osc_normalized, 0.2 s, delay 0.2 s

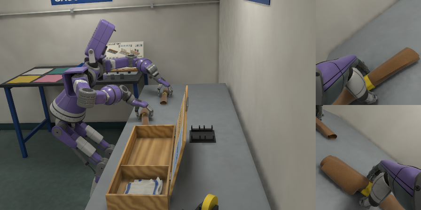R 466 -186 881, 13 2 -99, 98 13 14, 58, tips 15 10 125, 21 83 125, 4 84 125, -13 84 122. L 557 211 881, -9 -1 -100, -100 -1 9, 58, tips 15 -10 125, 21 -84 126, 4 -83 125, -13 -84 122. Base. Camera 790 -1868 1628, -13 92 -37, 99 11 -6

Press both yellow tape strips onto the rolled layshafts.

[0.000, 0.000, 0.000, 0.000, 0.000, 0.000, 0.30, 0.012, 0.127, 0.006, 0.006, -0.040, 0.013, -0.006, -0.043, 0.013, 0.000, -0.043, 0.000, 0.000, 0.000, 0.000, 0.000, 0.000, 0.000, -0.21, 0.000, 0.000, 0.000, 0.000, 0.000, 0.000, 0.000, 0.000, 0.000, 0.000, 0.000, 0.000, 0.000, 0.000, 0.000]
